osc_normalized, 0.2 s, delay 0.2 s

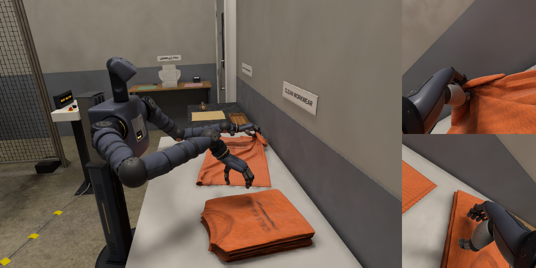R 612 -221 947, 0 0 -100, 100 1 0, 60, tips 15 9 124, 21 84 125, 4 84 125, -12 85 122, -28 87 109. L 722 449 885, 68 15 -72, -70 -15 -70, 1, tips 15 -44 123, 21 -61 126, 4 -59 126, -13 -52 122, -28 -54 110. Base. Camera 635 -1105 1499, -17 92 -36, 99 16 -5

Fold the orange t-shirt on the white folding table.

[0.000, 0.000, 0.000, 0.000, 0.000, 0.000, -0.26, 0.000, 0.000, 0.000, 0.000, 0.000, 0.000, 0.000, 0.000, 0.000, 0.000, 0.000, 0.000, 0.000, 0.000, 0.000, -0.005, -0.002, 0.001, 0.000, 0.000, 0.000, 1.00, 0.000, 0.000, 0.000, 0.000, 0.000, 0.000, 0.000, 0.000, 0.000, 0.000, 0.000, 0.000, 0.000, 0.000, 0.000, 0.000, 0.000, 0.000]
